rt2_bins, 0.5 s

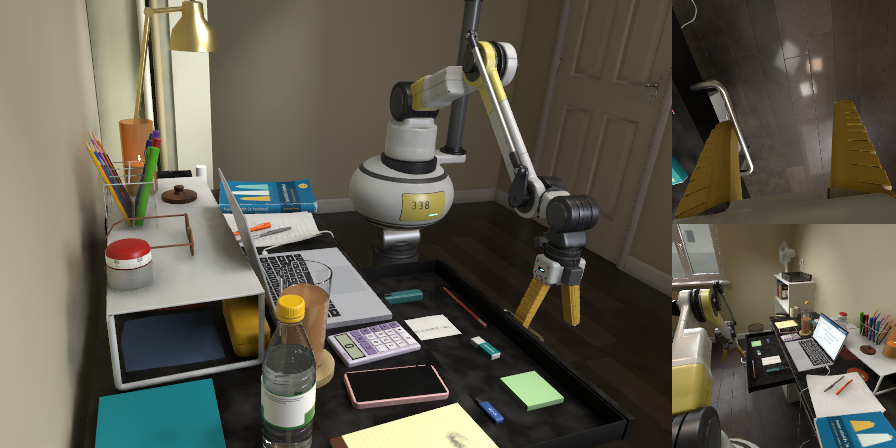R 722 -9 1, 0 -1 -100, 0 100 -1, 111. Camera 1458 -774 590, -87 33 -37, 33 94 5

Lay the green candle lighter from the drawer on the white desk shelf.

0 112 117 171 129 130 110 92
